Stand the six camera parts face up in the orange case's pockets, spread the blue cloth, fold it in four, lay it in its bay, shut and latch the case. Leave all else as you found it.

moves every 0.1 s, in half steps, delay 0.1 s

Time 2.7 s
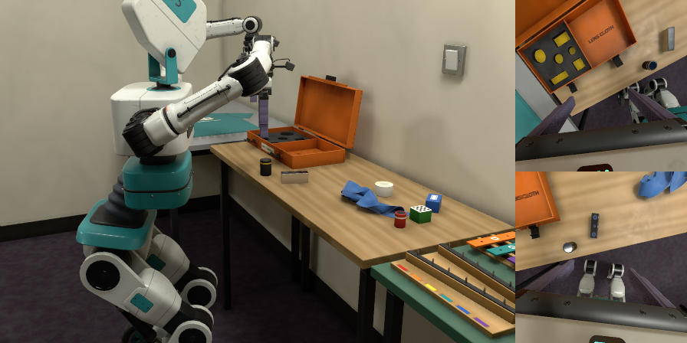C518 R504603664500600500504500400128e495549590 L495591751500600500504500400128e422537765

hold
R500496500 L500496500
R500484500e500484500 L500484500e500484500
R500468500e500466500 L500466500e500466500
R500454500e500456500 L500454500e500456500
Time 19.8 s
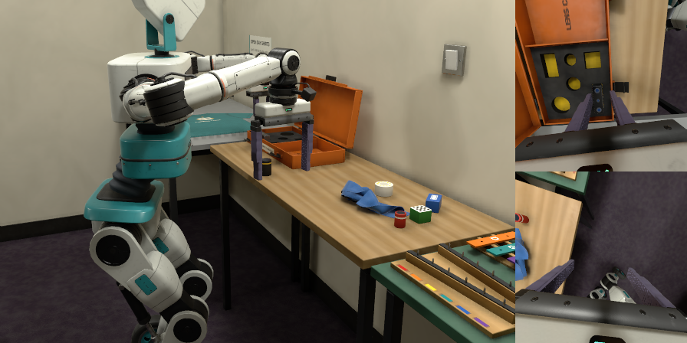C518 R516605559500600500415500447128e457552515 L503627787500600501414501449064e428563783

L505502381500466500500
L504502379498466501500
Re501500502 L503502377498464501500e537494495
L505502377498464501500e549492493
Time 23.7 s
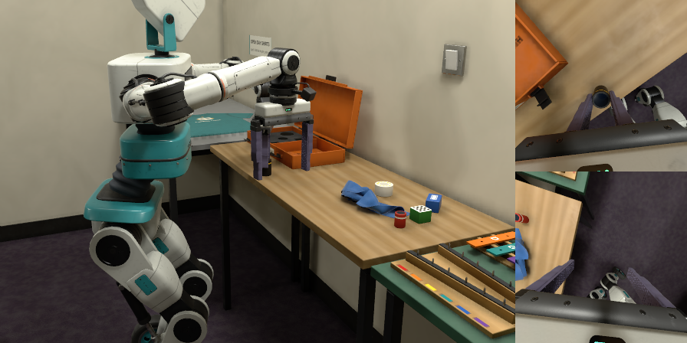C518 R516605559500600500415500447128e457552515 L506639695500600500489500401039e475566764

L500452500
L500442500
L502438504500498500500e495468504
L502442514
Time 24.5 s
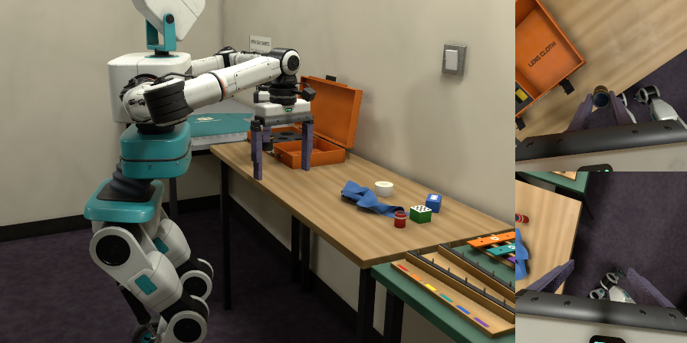C518 R516605559500600500415500447128e457552515 L508619708500600500496500400039e466558771

L520500617500482500500
L521500619502482499500
L521500619502482499500
L521500619502482499500e455498517
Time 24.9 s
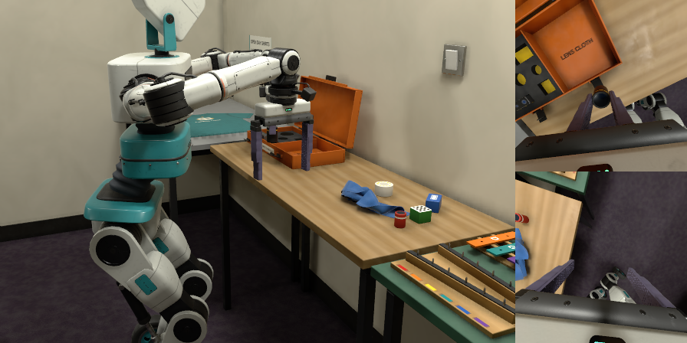C518 R516605559500600500415500447128e457552515 L513619735500600499510499400039e452561778

L522498621502482499500
L521498619502482499500
L521500619503482501500
L521500619502482499500
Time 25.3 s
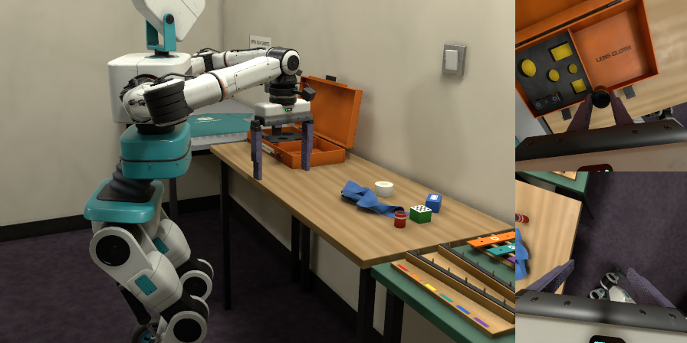C518 R516605559500600500415500447128e457552515 L518619761500600499523499403039e446561780

L521498619502482499500
L522500616502482499500
L521504602502484499500
L517510584504488498500e523496493
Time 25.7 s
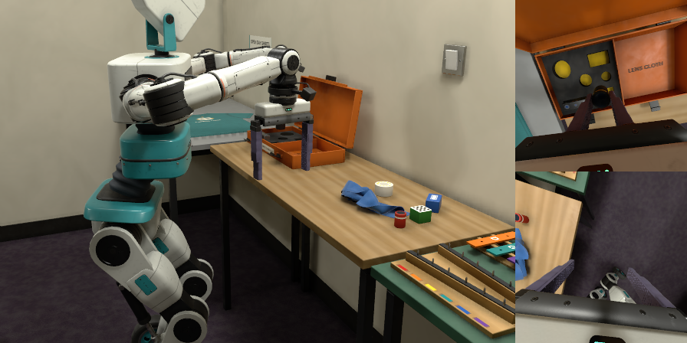C518 R516605559500600500415500447128e457552515 L522619787500600498536499407039e448561779

L513526553504492498500e513498495
L509538527
L504542509502498499500
L503534501
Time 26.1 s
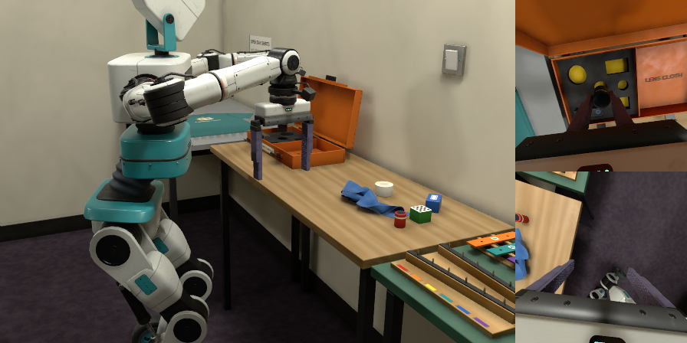C518 R516605559500600500415500447128e457552515 L524627795500600500540500408039e450562779

L502520499
hold
hold
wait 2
L501500497
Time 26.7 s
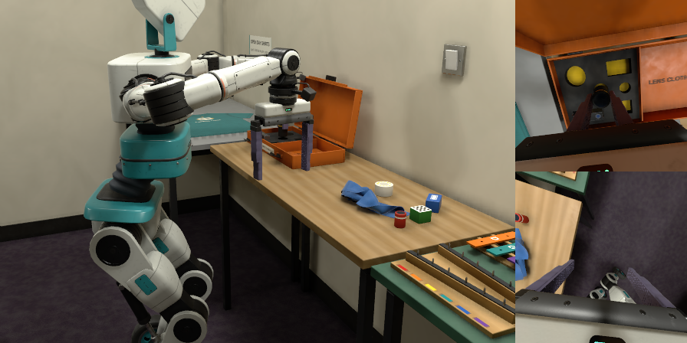C518 R516605559500600500415500447128e457552515 L524630795501600500540500408039e450563779

L502506499
L502510499
L500510500
L500510500
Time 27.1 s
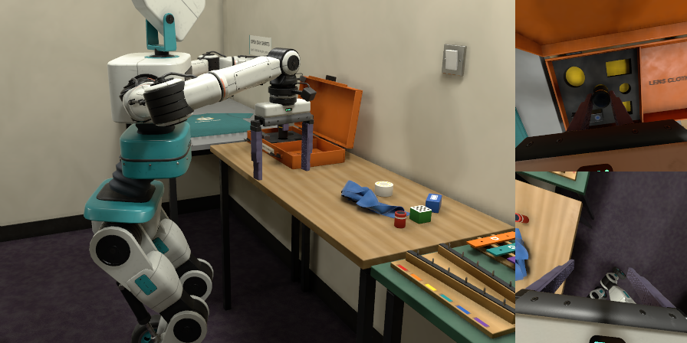C518 R516605559500600500415500447128e457552515 L524631795501600500540500408039e450563779

L500510500
L500510500
L500510500
L500510500
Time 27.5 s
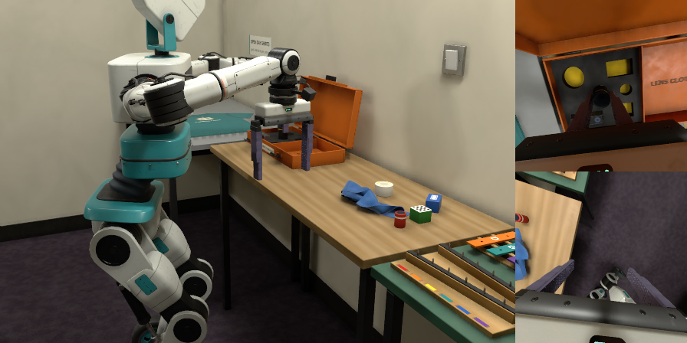C518 R516605559500600500415500447128e457552515 L524634795501600500540500408039e450564779

L500510500
L500510500
L500510500
L500506500
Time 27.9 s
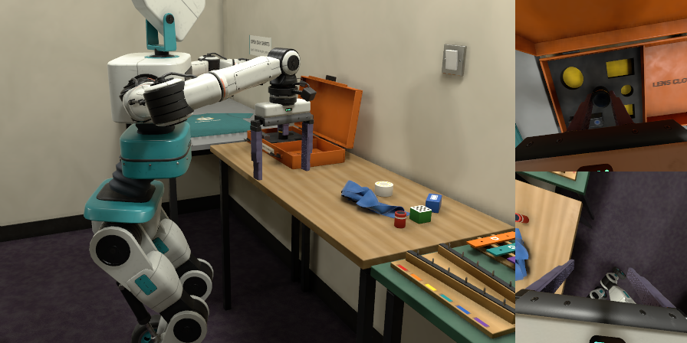C518 R516605559500600500415500447128e457552515 L524636795501600500540500408039e451565779

L500502500
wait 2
L500500500500500500510
L500500500500500500507
hold
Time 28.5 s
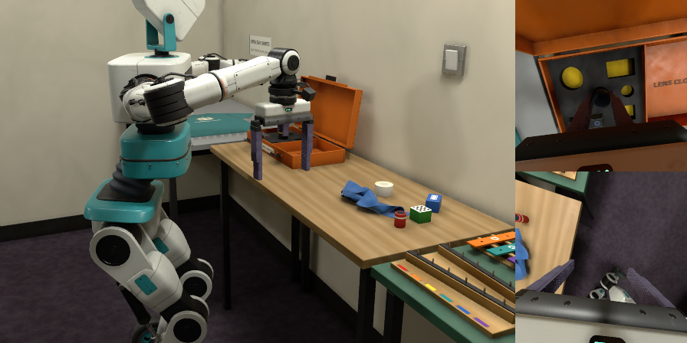C518 R516605559500600500415500447128e457552515 L524637795501600500540500408047e451565779

hold
hold
L500488500
L500472500
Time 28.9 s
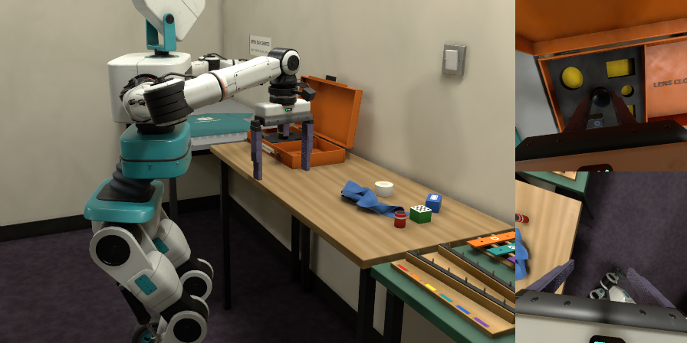C518 R516605559500600500415500447128e457552515 L524636795501600500540500408046e451565779

L500458500
L499448498
L499444492
L499446481499502503500
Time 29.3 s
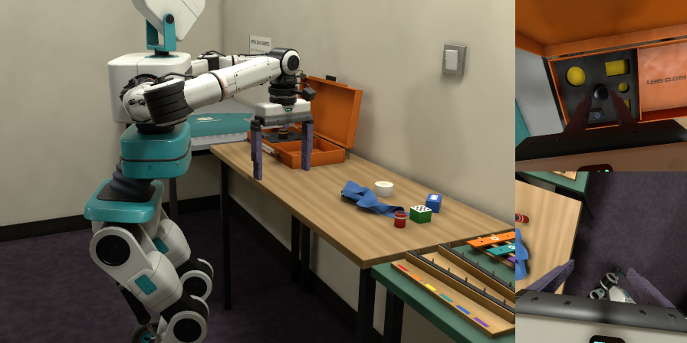C518 R516605559500600500415500447128e457552515 L524625794501600500540500408046e450562779

L499458457499508503500
L501474428501512502500e494490500
L498486406500512500500e494490502
L498494390500514500500
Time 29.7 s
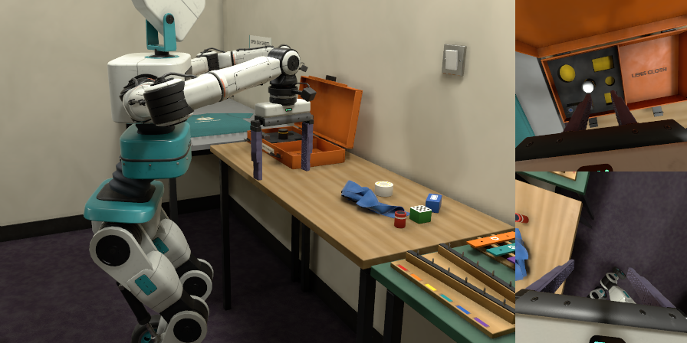C518 R516605559500600500415500447128e457552515 L524618779500600500533500406046e449560779

L499500383498516501500
L500502381498518501500
L498502382498518501500
L498500380498516501500e535494485
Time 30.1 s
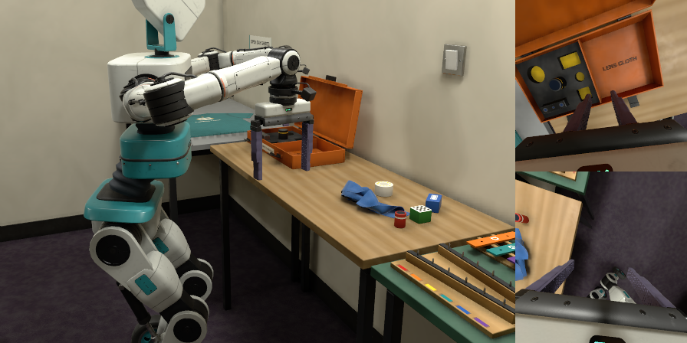C518 R516605559500600500415500447128e457552515 L524618753500600501520501402046e453560777

L498500380498516501500e540492481
L498502382498518501500e546494476
L498502390498516501500e552494470
L500498400498514501500e550490469
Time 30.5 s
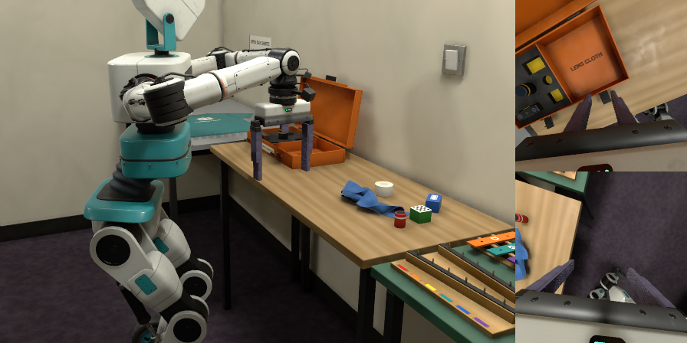C518 R516605559500600500415500447128e457552515 L523618727500600501508501400046e464558772

L499498425498510501500
L499500451498506501500
L500502474498504501500
hold
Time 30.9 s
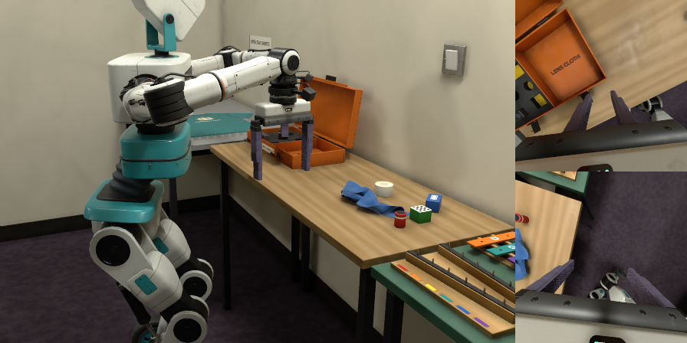C518 R516605559500600500415500447128e457552515 L523618715499600501502501400046e470557767

L501500497
hold
hold
B500500496
B500500487
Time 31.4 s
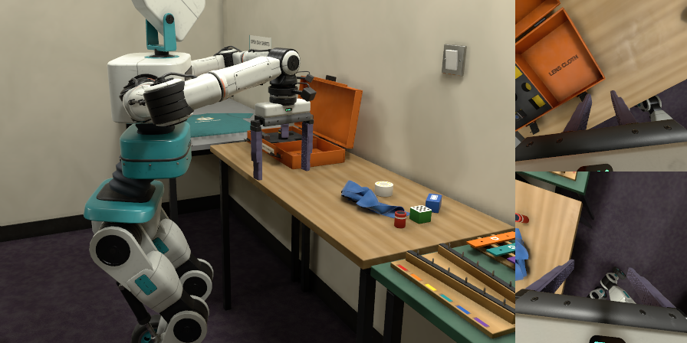C518 R516605558500600500415500447128e457552514 L523618714499600500502500400046e471558767

B500500475
R499500498 B500500464
B501500454
R499500498 L501500497 B501500445
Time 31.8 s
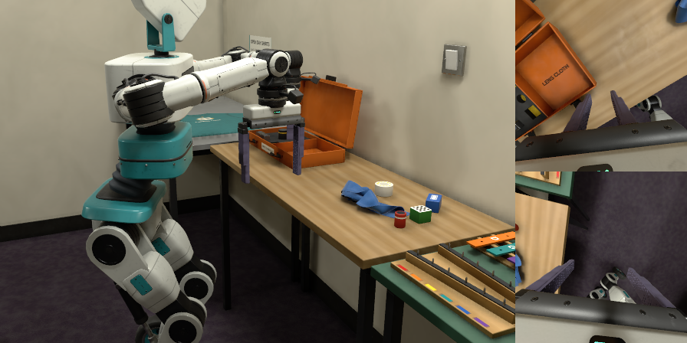C518 R506605548500600500410500456128e443552511 L530618702499600500491500400046e483558760

B501500437
R497500499 B500500431
B500500427
R500500500500502500500 B501500425
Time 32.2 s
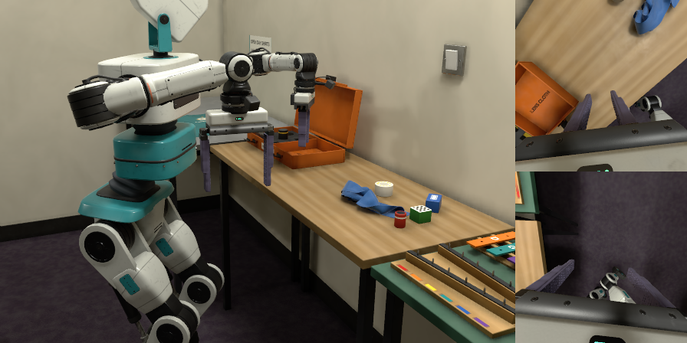C518 R483605530500600500403500476128e413552507 L540618676499600500471500404046e506558743

B501500425
R500500500500500500500 B501500427
B501500430
B500500435
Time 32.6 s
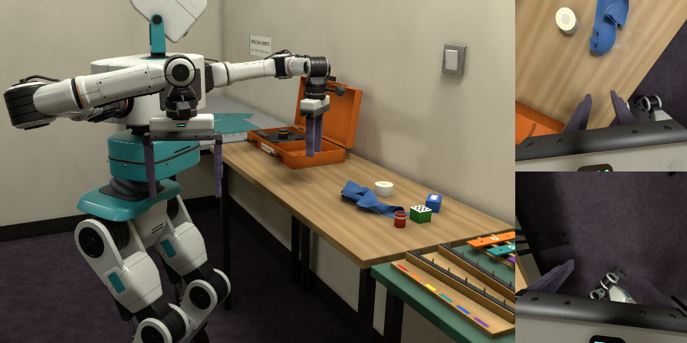C518 R456605517500600500400500499128e382552511 L544618646499600500450500414046e526558719

B500500441
B501500450
R502500499 B501500459
L501500502 B500500470
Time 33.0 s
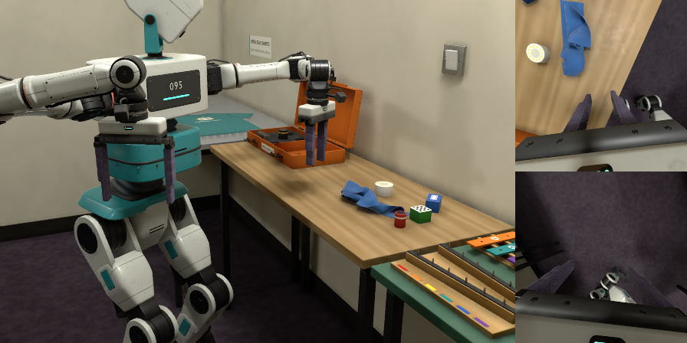C518 R435605512500600500401500515128e362552517 L543618625500600501436500423046e537558700

R501500502 B500500482
R501500502
R504500500 L501500502 B507500506
B520500521
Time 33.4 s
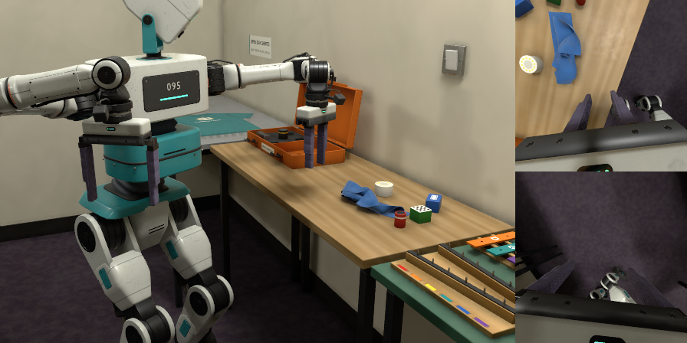C518 R433604511500600500402500518128e360552518 L542618622500600500435500424046e539558696

B534501535
R506502498501498502500 L504504498 B546502546
L503504501 B554502554
B558503559
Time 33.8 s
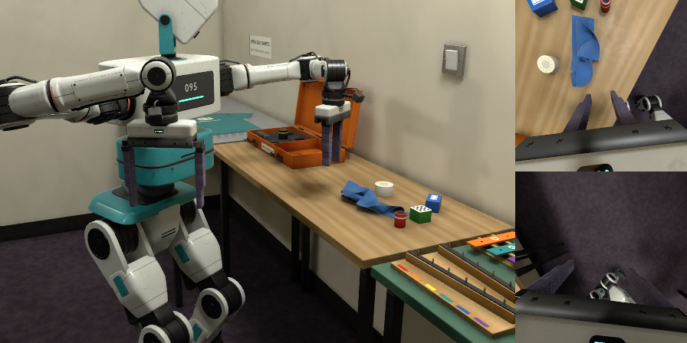C518 R466604503500600500400500503128e393552500 L560618628500600500445500416046e546558702

B559503560
R501500502 L501500502 B557503558
B551503552
B542502543
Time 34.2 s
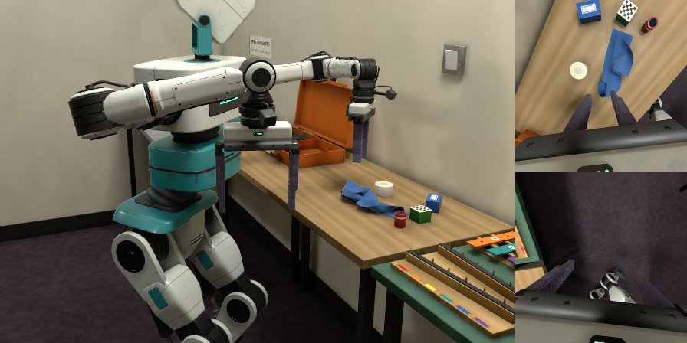C518 R512605500499600500401499486128e440552484 L581619640499600500461500408046e554558710

B530501531
L497498499 B516501517
R495498498 L497496497
hold
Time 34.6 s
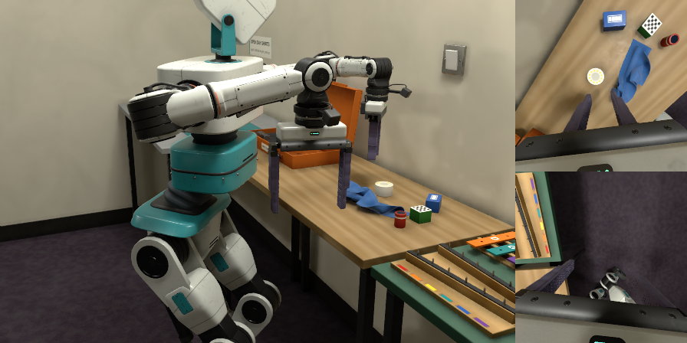C518 R527605502499600500402499480128e457552481 L588618645499600500467500406046e557558713

R497500499
L502502499
hold
hold
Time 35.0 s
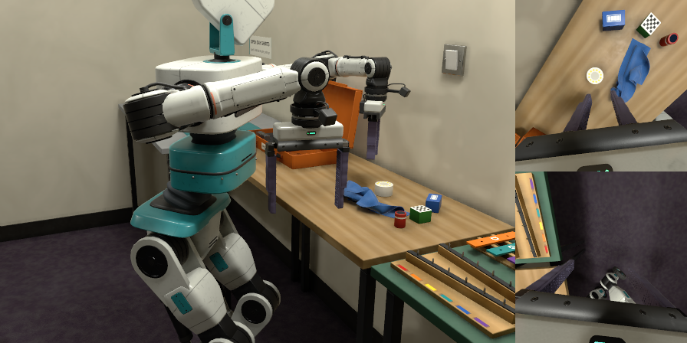C518 R526605501500600500402500480128e455552481 L588618645500600500467500406046e557558713

hold
L504502500500494500538
L511504500500486500500
L517508499500476500500
L523512499499466498500
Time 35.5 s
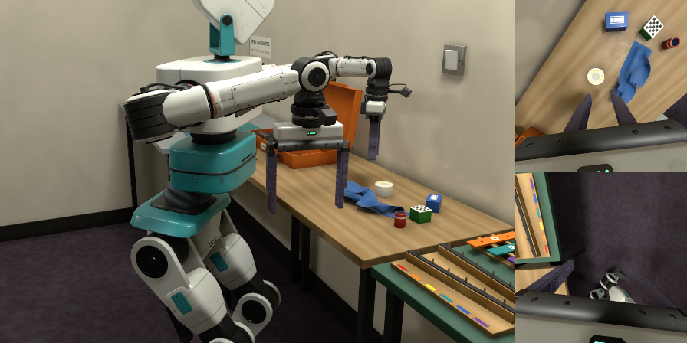C518 R526605501500600500402500480128e456552481 L589619645499600500474500403046e558558712

L529514501499458498500
L531516502500454500500
L528522499500460500500
L522528500500470500500
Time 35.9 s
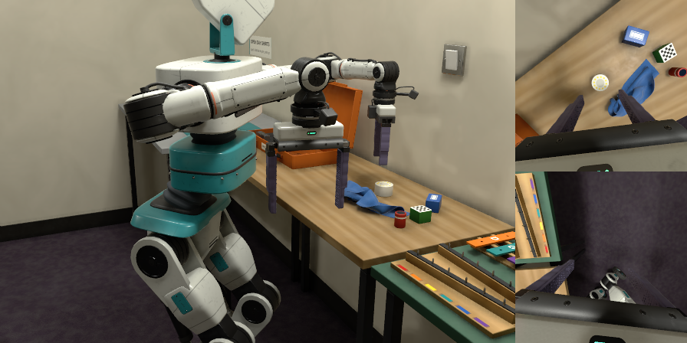C518 R526605501500600500402500480128e456552481 L596622645500600500506500400084e559560710

L513536501500480500500
L506542500
L502538499499498498500
L500530500e497506503
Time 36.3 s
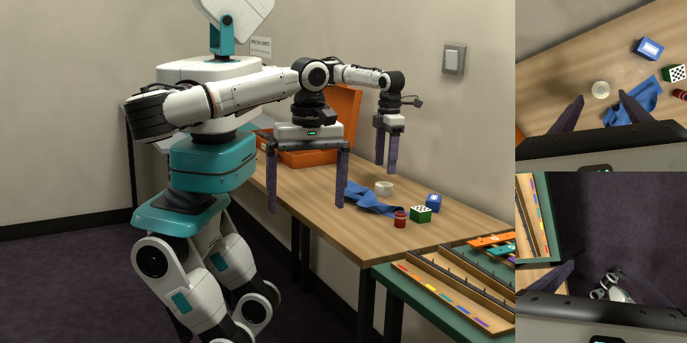C518 R526605501500600500402500480128e456552481 L598631645499600500518500402084e559563709

L500516500e500500500
Le500498500
hold
hold
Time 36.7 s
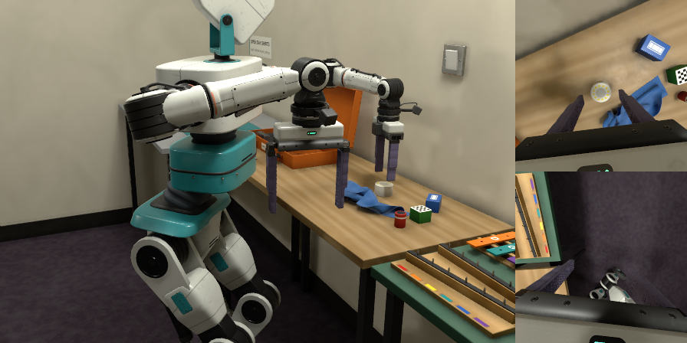C518 R526605501500600500402500480128e456552481 L598634645500600500518500402084e559563709

hold
L500512500
L500524500
L498532501
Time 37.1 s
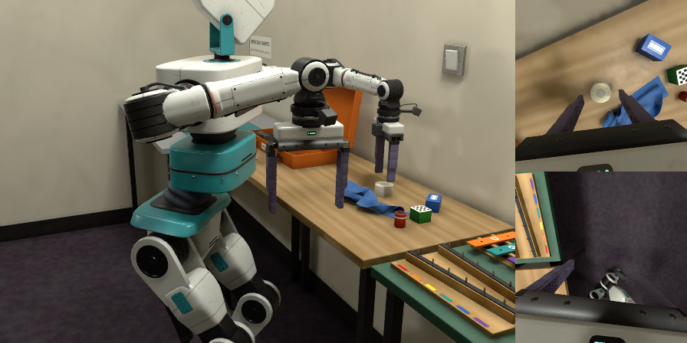C518 R526605501500600500402500480128e456552481 L598636645500600500518500402084e559564709

L500534500
L500530500
L500524500
L500514500
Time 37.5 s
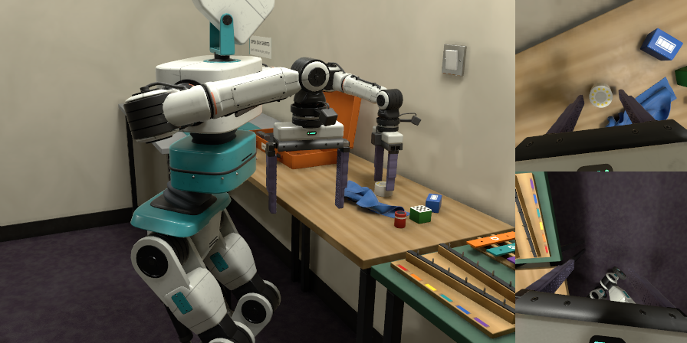C518 R526605501500600500402500480128e456552481 L598643645500600500518500402084e559567709

hold
hold
L500500500500500500465
hold
hold
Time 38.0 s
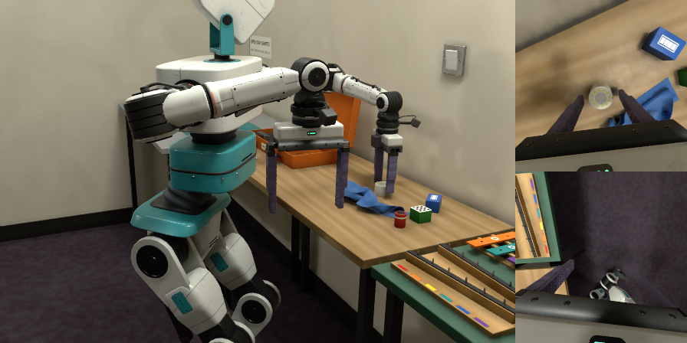C518 R526605501500600500402500480128e456552481 L598643645500600500518500402084e559567709

hold
hold
hold
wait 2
L500482500
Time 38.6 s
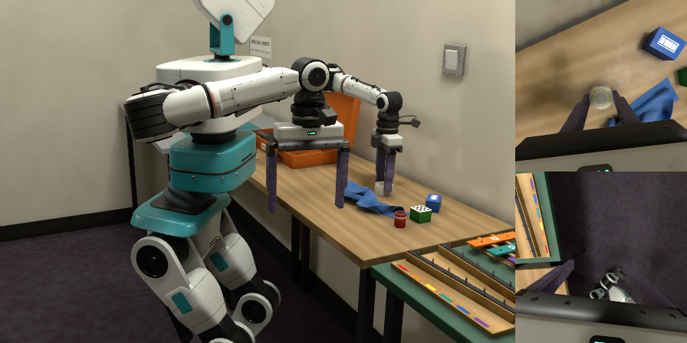C518 R526605501500600500402500480128e456552481 L598643645500600500518500402055e559567709

L500464500
L500450500
L500442500
L500438500
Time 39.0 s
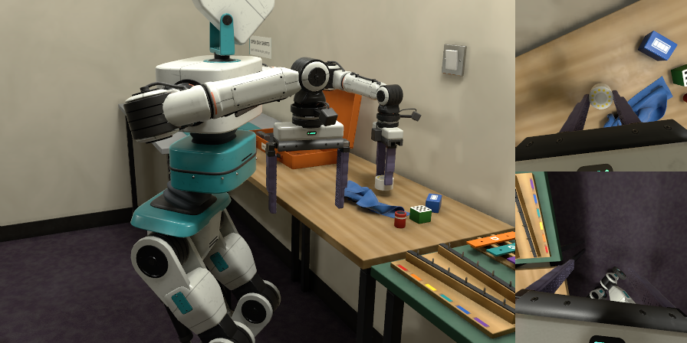C518 R526605501500600500402500480128e456552481 L598635645500600500518500402055e559564709

L498440505e497472503
L492444516502502499500
L483452531
L467468557501506502500
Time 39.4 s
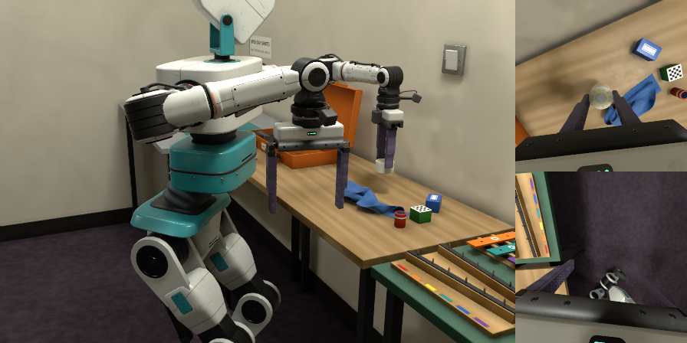C518 R526605501500600500402500480128e456552481 L597622647501600500517500402055e557559713

L452484583501508502500
L446494598501510502500
L442498604501510502500
L440500607501510502500
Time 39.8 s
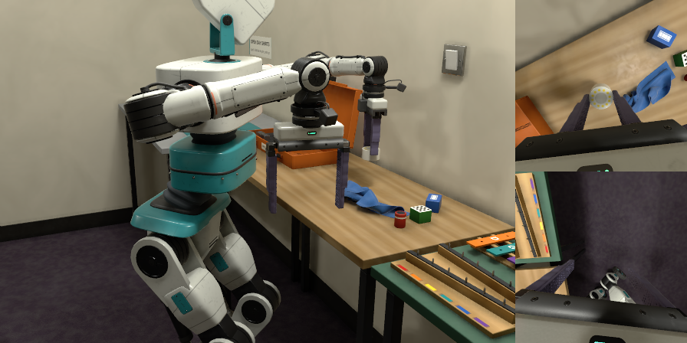C518 R526605501500600500402500480128e456552481 L586619666501600500511500401055e542560730

L441500609501510502500
L443500608501510502500
L443500608501510502500
L444500610501510502500
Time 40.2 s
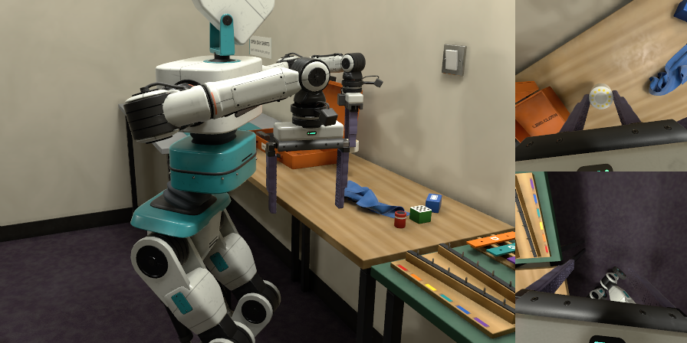C518 R526605501500600500402500480128e456552481 L573619690501600500503500400055e518563745

L444500610503510501500e389520529
L446500609503510501500e395522518
L448498610501510502500e402522508
L451500611501510502500e408504502
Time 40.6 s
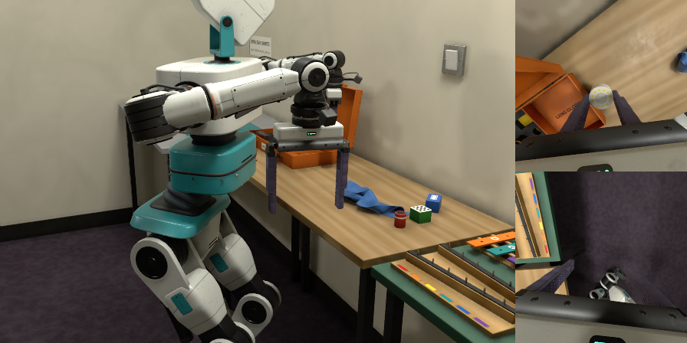C518 R526605501500600500402500480128e456553481 L561619715500600500495500400055e494568749

L454502612502510499500e410482496
L456498613502510499500e419476493
L457496615503512501500
L459498615503512501500
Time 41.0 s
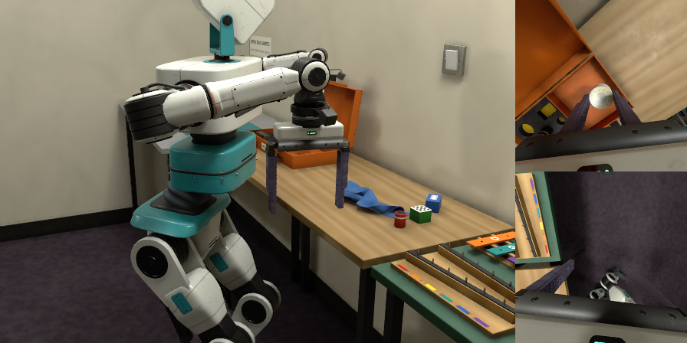C518 R526605501500600500402500480128e456552481 L551618740500600499487499401055e476564748

L461500616502510499500
L461500616502510499500
L464500617503510501500e490498498
L467500618503510501500e505502502
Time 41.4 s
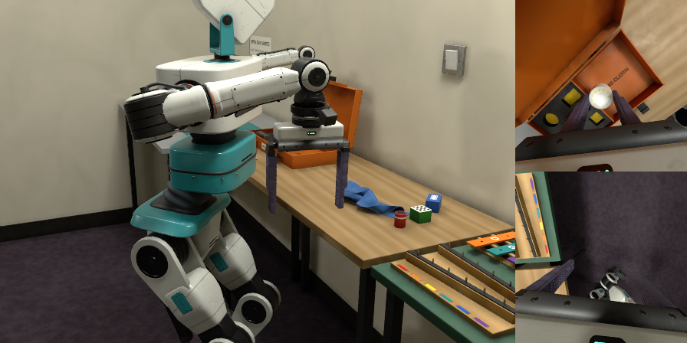C518 R526605501500600500402500480128e456552481 L542618766500600499479499402055e470563747

L468500617503510501500
L468500617502510499500
L468500617502510499500
L472500609503510501500
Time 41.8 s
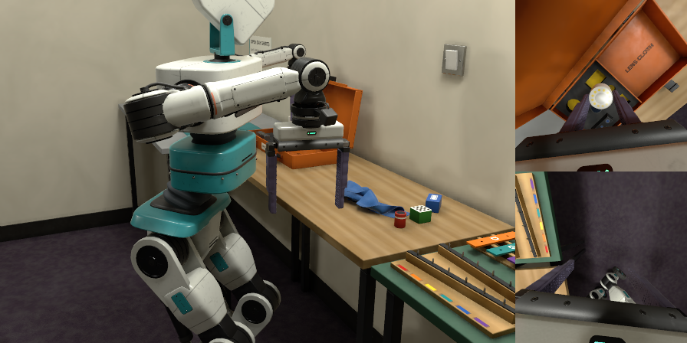C518 R526605501500600500402500480128e456552481 L534618792500600499472499404055e476562748

L478500602504510500500
L481512584504508500500
L486526560504506500500
L494538537
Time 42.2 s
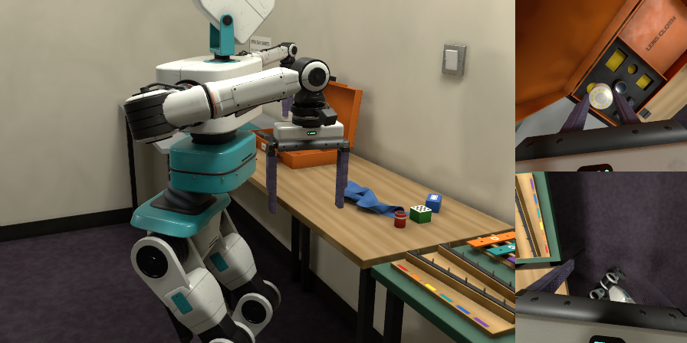C518 R526605501500600500402500480128e456552481 L528620812500600499466499406055e489561749

L501546519503502501500
L503546507
L503538501
L502522499
